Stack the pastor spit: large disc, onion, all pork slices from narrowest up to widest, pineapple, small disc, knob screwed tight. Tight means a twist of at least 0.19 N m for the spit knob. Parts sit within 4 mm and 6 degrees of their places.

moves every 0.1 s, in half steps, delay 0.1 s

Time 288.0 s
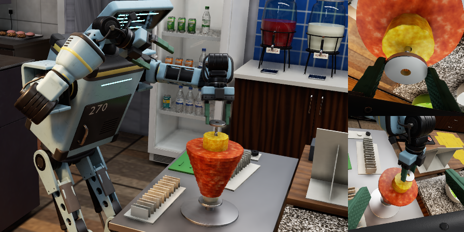C518 R493572628577549542564441450110e405600576 L545631637503594466600500507059e546611727

L500530500
L500532500
L500530500500500500517
L501518502
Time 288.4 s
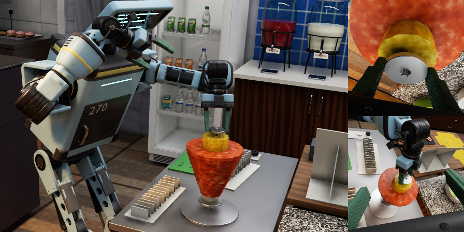C518 R493572628577549542564441450110e405600576 L545638637503594466600500507059e546615728

hold
hold
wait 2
L498474510
L498452520500498500490
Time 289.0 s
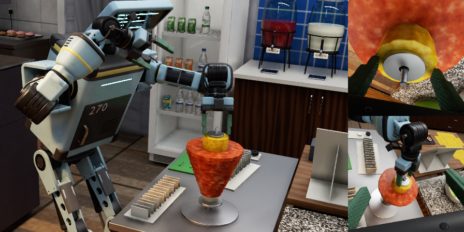C518 R493572628577549542564441450110e405600576 L545640638502594466600500508076e546616729

L508458534502490504500
L516486548503482507500
L532514571503472512500
L546538593504466514500
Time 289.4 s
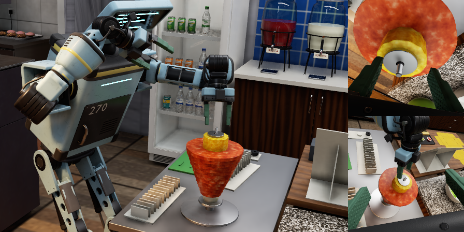C518 R493572627577549542564441450110e405600576 L547632645502594467599503515066e548613734

L552548606504464514500
L553550608505462513500
L551552604505464513500
L551554604505464513500
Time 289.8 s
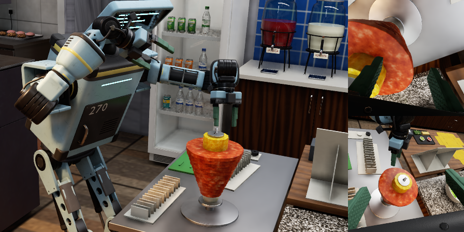C518 R494572628577549542564441450110e405600576 L558642667502595470590511541066e551620754

L552554606507464512500
L551554604507464512500e486506591
Re496496500 L552554606508462509500
L552556606508462509500
